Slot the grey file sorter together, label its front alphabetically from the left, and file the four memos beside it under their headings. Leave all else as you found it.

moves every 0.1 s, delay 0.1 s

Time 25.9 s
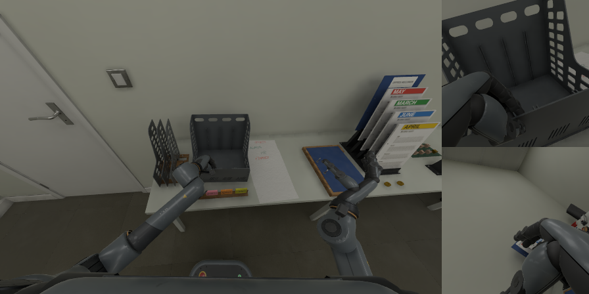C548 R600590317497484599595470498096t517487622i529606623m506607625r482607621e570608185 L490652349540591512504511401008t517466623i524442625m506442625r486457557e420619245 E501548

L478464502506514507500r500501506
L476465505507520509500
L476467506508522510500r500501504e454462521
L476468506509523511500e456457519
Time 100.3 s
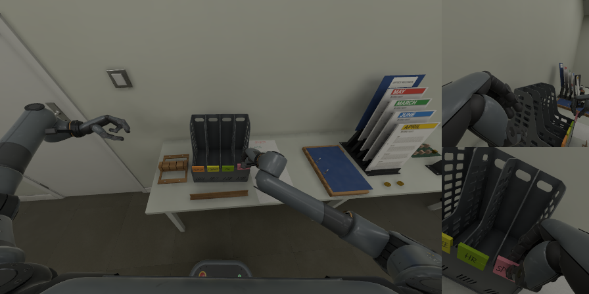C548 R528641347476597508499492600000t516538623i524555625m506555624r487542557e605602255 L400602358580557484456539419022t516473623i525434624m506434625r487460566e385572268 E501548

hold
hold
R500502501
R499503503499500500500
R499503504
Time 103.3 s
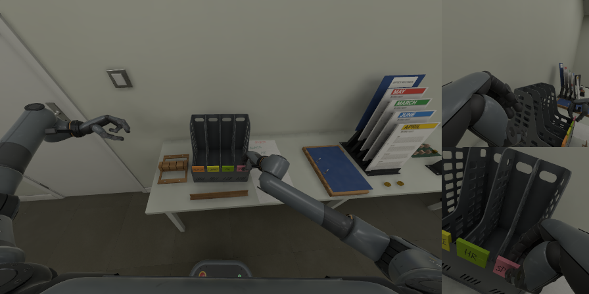C548 R529647349466594506497493600011t516533623i525560625m506560625r487542558e605603253 L400602358580557484456539419022t516473623i525434624m506434625r487460566e385572268 E501548

R500475500r500499506
R500483500
hold
Rr500500501
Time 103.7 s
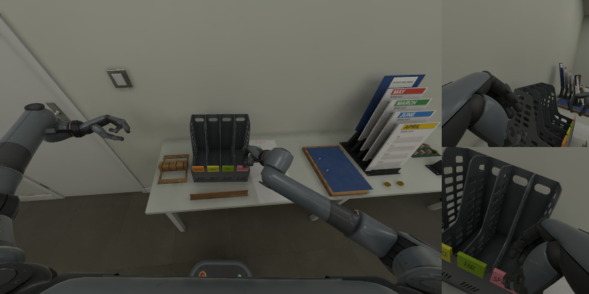C548 R529638349466594506497493600023t516527623i525566624m506567625r487540565e607600254 L400602358580557484456539419022t516473623i525434624m506434625r487460566e385572268 E501548

R500500500r500500501
Ri500501500
Rt500496502i500506502m500497498
Rt500484503i502518503m500485486
Rt500471501i502527501m500477468
Rt501468497i503530497m500484463
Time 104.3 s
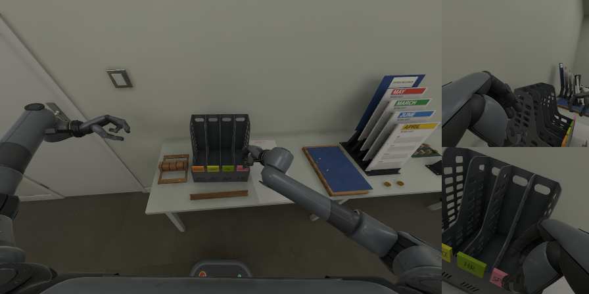C548 R529638349466594506497493600030t516521625i526574627m506560620r487540567e607600254 L400602358580557484456539419022t516473623i525434624m506434625r487460566e385572268 E501548

Rt501476496i502521497m500494472
Rm500499485
Rm500498493
Rm500500495
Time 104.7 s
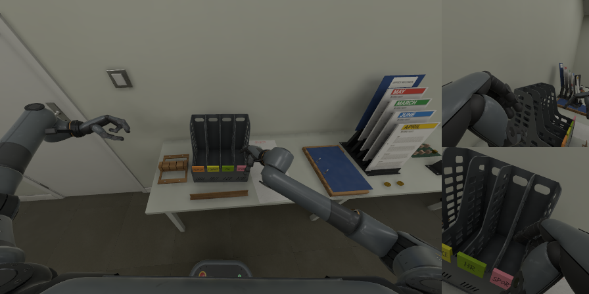C548 R529638349466594506497493600069t517489622i529605624m506544580r487540567e607600254 L400602358580557484456539419022t516473623i525434624m506434625r487460566e385572268 E501548

hold
Rm500501498
hold
hold
R501500498500496496500t500512502i500494501
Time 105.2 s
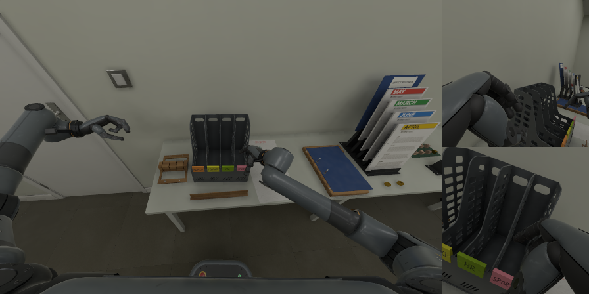C548 R529638349466594506497493600070t517487622i529604624m506544575r487540567e607600254 L400602358580557484456539419022t516473623i525434624m506434625r487460566e385572268 E501548

R502500496501490491500t500517502i499489501e509486509
R504499493502481484500t500516501i499490500
R507500490503473478500t499511500i499493499
R510500489503469475500t499511500i499493499
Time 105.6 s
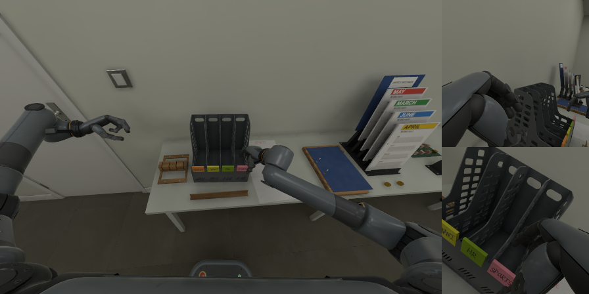C548 R530639347482598503476493597047t517504624i528592625m506544575r487540567e610595258 L400602358580557484456539419022t516473623i525434624m506434625r487460566e385572268 E501548

R512499489503467475500t500514500i499490500
R514499490502466475500t500513500i499489500
R516500491502466476500i499489500
R517500492502466477500t500506500i499488500
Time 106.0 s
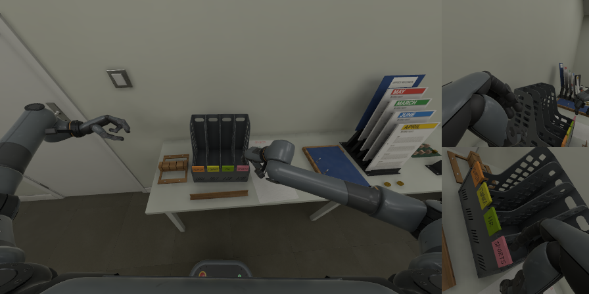C548 R537639342518598507432507573026t517519624i527580625m506544575r487540567e615581265 L400602358580557484456539419022t516473623i525434624m506434625r487460566e385572268 E501548

R518500493501466478500t501497500i500497500
R519501494501465479500t501510497i499487497m500500498r500500498
R520502495500464480500t500503500i500496500m500500499r500501500
R521504496500463481500t500507499i499492499r500500499
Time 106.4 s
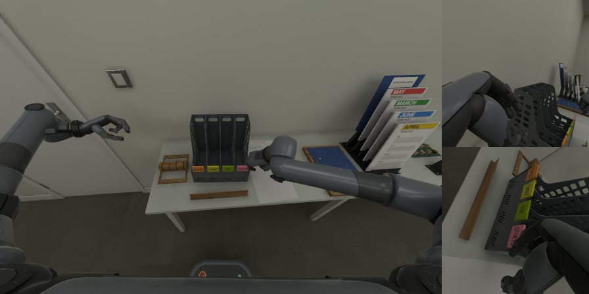C548 R546639340540588525410531531014t517525623i525567624m506544574r487540566e618570269 L400602358580557484456539419022t516473623i525434624m506434625r487460566e385572268 E501548

R521505497499463482500t501517496i498483495m500500497r500500498
R520507497499463482500t499498500i500502500m500500501r500500501
R520508497498462483500
R520510497497461485500t499490502i501511503
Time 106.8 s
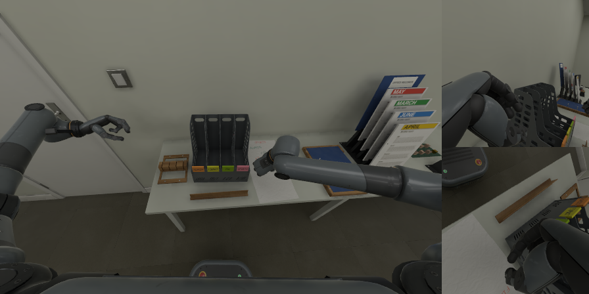C548 R555641339541577548418555482004t517531622i525561623m506544574r487540566e619563271 L400602358580557484456539419022t516473623i525434624m506434625r487460566e385572268 E501548

R521511498496461486500t500496501
R520514496496461487500
R519516496495461488500
R519518495494460490500
